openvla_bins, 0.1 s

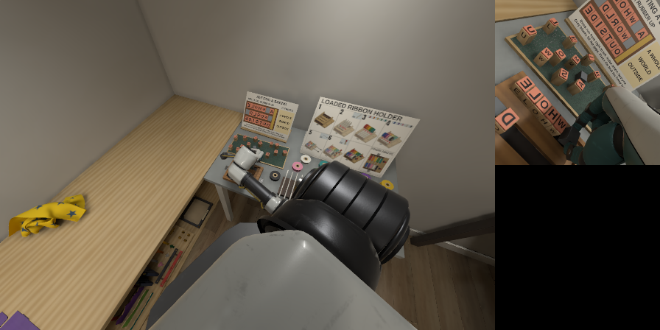R 28 0 838, 14 58 80, 20 -81 55, 6, tips 15 31 124, 16 61 125, 7 45 63, -10 43 56, -22 41 51. Base. Head -44 55. Camera 737, 0 -57 -82

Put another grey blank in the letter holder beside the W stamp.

128 128 129 130 132 134 0 128 128 128 128 128 128 128 128 128 128 128 128 128 128 128 128 128 128 128 128
